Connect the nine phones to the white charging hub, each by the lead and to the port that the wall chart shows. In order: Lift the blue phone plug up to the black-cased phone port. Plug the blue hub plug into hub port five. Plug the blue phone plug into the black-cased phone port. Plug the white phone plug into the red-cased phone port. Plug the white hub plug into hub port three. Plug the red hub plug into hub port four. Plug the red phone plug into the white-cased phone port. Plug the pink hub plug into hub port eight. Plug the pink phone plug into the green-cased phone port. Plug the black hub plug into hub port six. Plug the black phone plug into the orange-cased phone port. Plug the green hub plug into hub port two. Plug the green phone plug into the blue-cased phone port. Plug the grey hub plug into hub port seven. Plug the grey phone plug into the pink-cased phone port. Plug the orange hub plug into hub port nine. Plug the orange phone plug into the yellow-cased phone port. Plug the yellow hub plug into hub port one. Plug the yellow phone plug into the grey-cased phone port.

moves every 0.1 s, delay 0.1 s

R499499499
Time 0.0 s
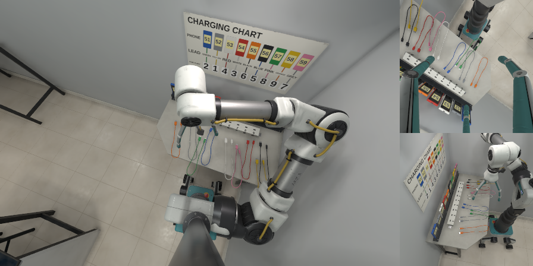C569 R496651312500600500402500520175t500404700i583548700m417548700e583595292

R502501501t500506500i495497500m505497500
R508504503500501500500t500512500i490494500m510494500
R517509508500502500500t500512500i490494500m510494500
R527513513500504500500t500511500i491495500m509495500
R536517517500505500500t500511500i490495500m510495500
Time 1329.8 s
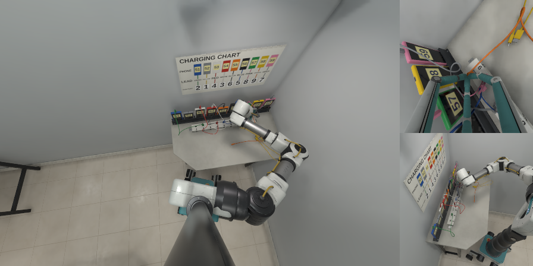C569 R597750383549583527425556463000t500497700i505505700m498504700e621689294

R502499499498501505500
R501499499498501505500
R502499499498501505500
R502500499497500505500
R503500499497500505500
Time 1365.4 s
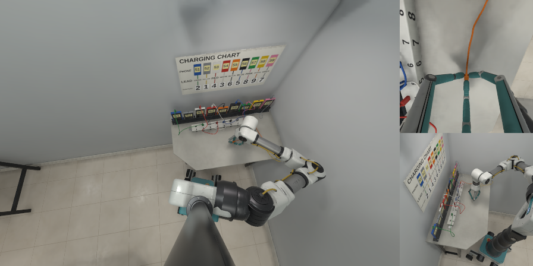C569 R562761334490599497474495403012t500488699i510506699m488507698e634689272

R503484503500505501500
R508472505500509502500t500504498i496494498
R511465507499513502500t500504499m502499499
R515461508499519502500
R518462510499525501500m501499500
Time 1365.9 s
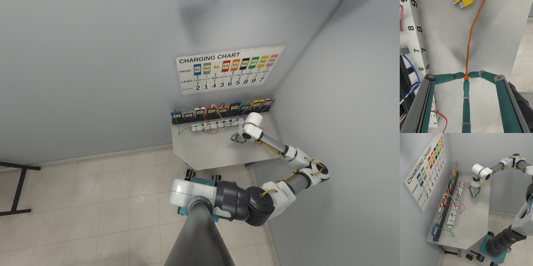C569 R565752336488599498464494407012t500488699i511506699m488507698e636686271

R520465510500530500500
R521468510500533500500
R520471509500533500500e509483489
R520473510500532500500
R521473511500532500500
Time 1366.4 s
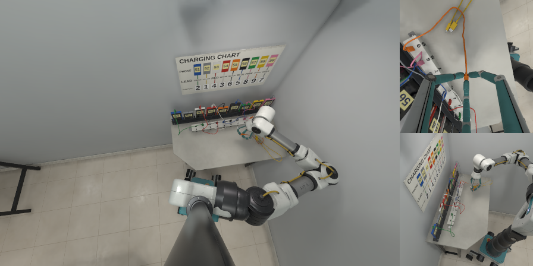C569 R575737342488599504423494436013t500488699i511506699m488507699e640677267

R524474513501533500500
R529475518501534500500
R533479522501535500500
R535481526501534501500
R535483528502532501500
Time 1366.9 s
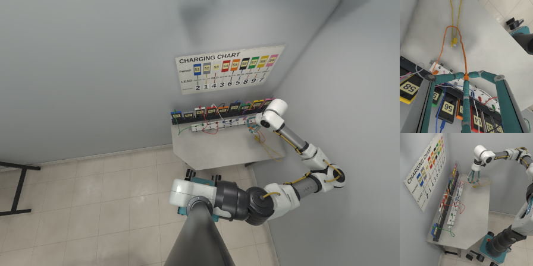C569 R587728349491599510403493477013t500488699i511506699m488507699e641673266

R535484529502531501500
R534486531502530500500
R530490535502526500500
R524496540501520500500
R519501545501515500500
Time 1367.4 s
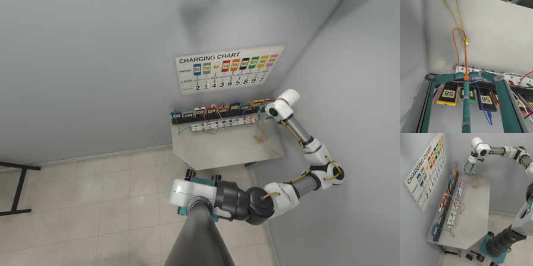C569 R603723365495599516403492523012t500488699i511506699m488507699e639673271

R516504548501511499500m500499500e485503533
R512507547501509499500
R508509542501506499500t500506498i494494497m501499499
R504511535501504499500i494493497m503498499
R501511528t500507498i493493497
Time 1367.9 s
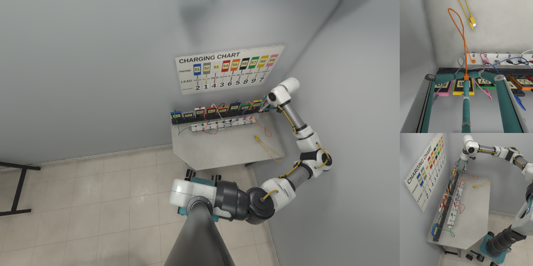C569 R608726383497599516407491534012t500488699i510506699m488507698e633674283

R499509520t500506498i494494497m502499499
R498507513t500504499i496495498m499500500
R498503507
hold
hold
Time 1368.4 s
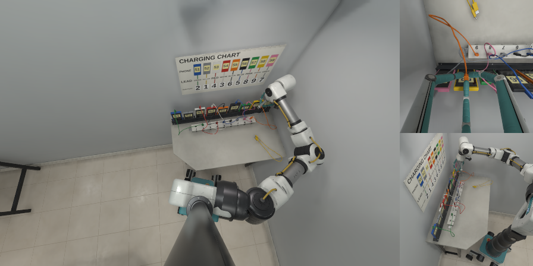C569 R609730391498599517407492535013t500488699i511506699m488507698e629676290

hold
hold
hold
hold
hold
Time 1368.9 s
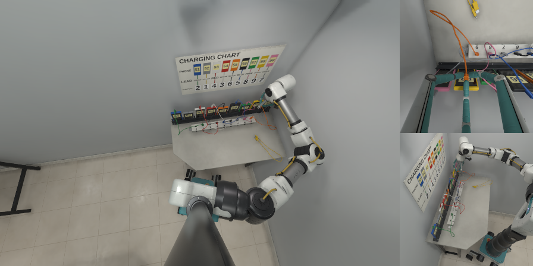C569 R609729391498599517407492535013t500488699i511506699m488507698e629676290

R498498498
hold
hold
hold
hold
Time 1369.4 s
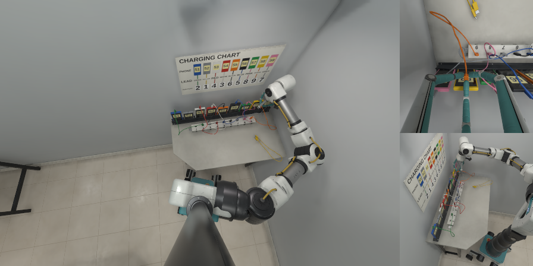C569 R608729391498599517407492535013t500488699i511506699m488507698e629676290

hold
R498499505
R497499511
R497500515500500501500i496496498
R497499514
R498497510502501500500
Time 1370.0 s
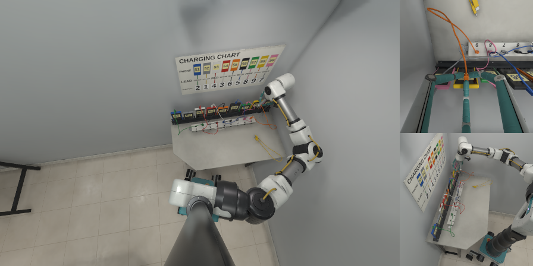C569 R608730394498599517407492535013t500488699i510506699m488507698e627676293

R498493507504500500500
R499491504506500500500
R499490503508500501500m503499500
R499492503510500502500
R498493502511500502500
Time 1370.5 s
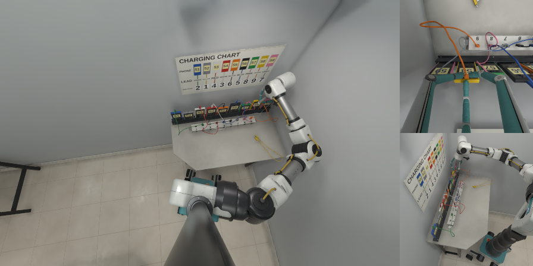C569 R608727398497597523407489535013t500488699i511506699m488506698e627676293

R499493502513500502500
R498494502514500502500
R499496502516500502500
R498497502517500503500
R498498500518500503500
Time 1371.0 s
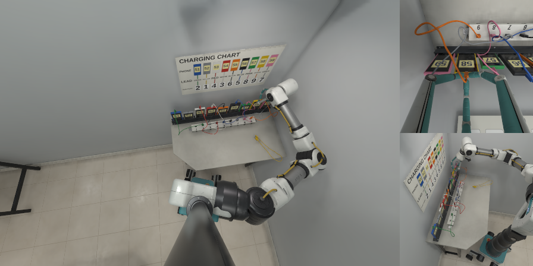C569 R608725400494591540408480532011t500488699i511506699m490506698e632679283

R498499497518500503500
R499499496513500502500
R499499497
hold
hold
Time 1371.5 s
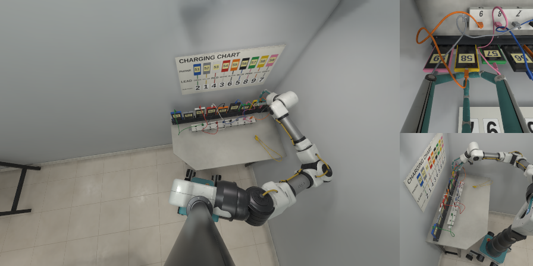C569 R607724402491580559408470527011t500488699i511506699m490506698e637682271

hold
hold
hold
R499498496t500505498i495495498m502499499
R499496493t500506498i494494498
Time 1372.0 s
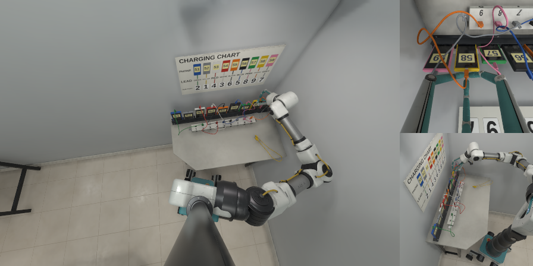C569 R607724401491580559408470527011t500488699i511506699m490506698e637682271

R500491491m502499499
R500488493
R500488498493500499500
R498491503486500498500
R496493510478500497500
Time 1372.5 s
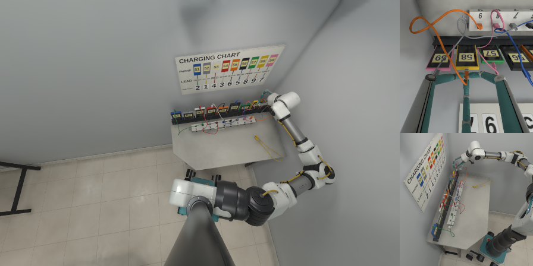C569 R608722399491581558408470527009t500489699i510506699m492504697e637681270

R495495514474500496500
R495495513475500496500t500507498i492492497m503498499
R496496511480500496500t500508497i491491496m504497498
R497497505488500497500t500507498i493492497m502499499
Rt500505498i495492497m497502501
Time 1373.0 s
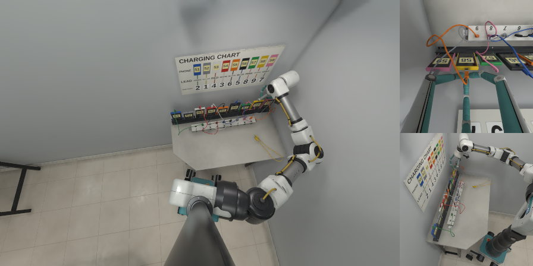C569 R607721402495596528407485534006t500489699i510507699m495503696e626674293

Rt500506498i493491496m499501500
Rt500505498i494493497m499501500
Ri495493497
R499499500500500499500
R497500500499499497500
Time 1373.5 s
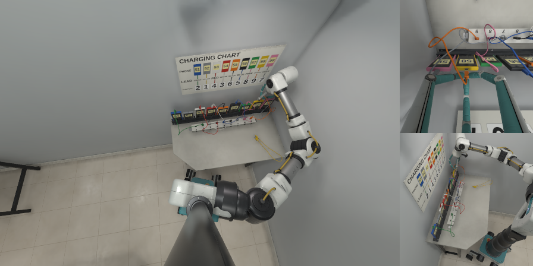C569 R607721402496597524407488535008t500489698i510507699m493504696e624673297

R496500500497499494500
R494500501496498492500e492494510
R494500501496499491500
R495501501
R497501500
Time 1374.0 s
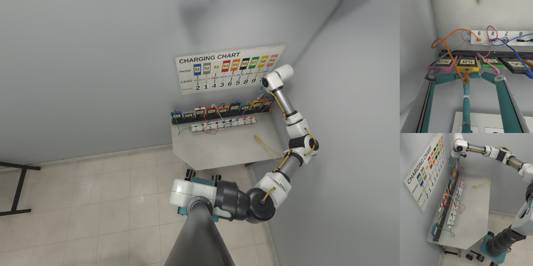C569 R606722402505598520406498534008t500489698i510507699m493504696e621671301

R499502499500500499500
hold
R499501499
hold
hold
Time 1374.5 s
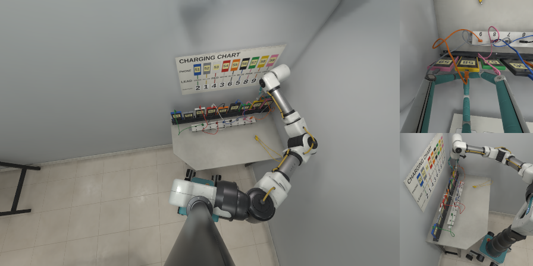C569 R607723403506598519406500534008t500489698i510507699m493504696e621672301

hold
R498498499
R497498498
hold
R498499499
R499500500
R499501501
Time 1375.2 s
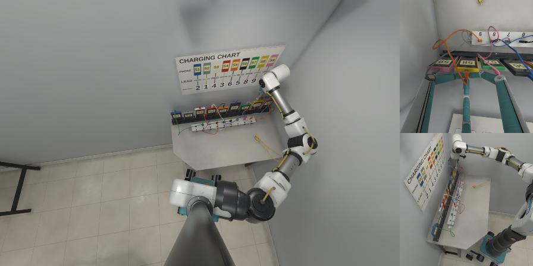C569 R606723403506598519406500534008t500489698i510507699m493504696e621672301

R498501500
R498500500
R498500499
hold
R499500499
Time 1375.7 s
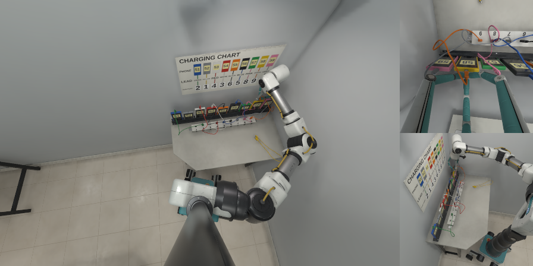C569 R606724403506598519406500534008t500489698i510507699m493504696e621672301

R499500499
hold
hold
hold
R499499499501500501500t500506499i494491497m501499500
R500499498501499503500
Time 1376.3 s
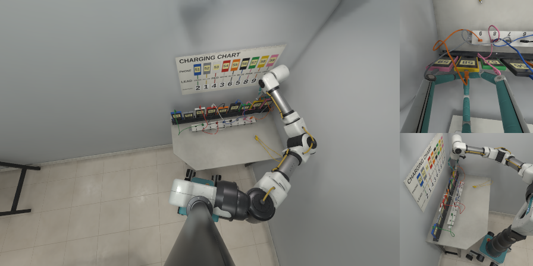C569 R606724403506598519406500534008t500489698i510507699m493504696e621672301

R501499498502499505500
R502500498502499505500t500506498
R501500498503499505500
R501500498502499505500t500508497i492489496m502499499
R501500498502499505500t500509497i490488495m504498498
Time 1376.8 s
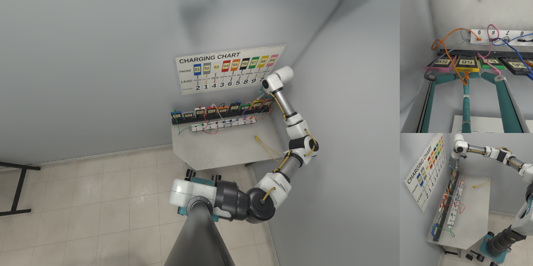C569 R607724403499597522406492532006t500489698i510507699m494503696e624673298

R501500498502499505500t500510497i488486494m506497498
Rt500511496i486485493m507496497
Rt500513495i484483491m508495496
Rt500514495
R498500500m507496497
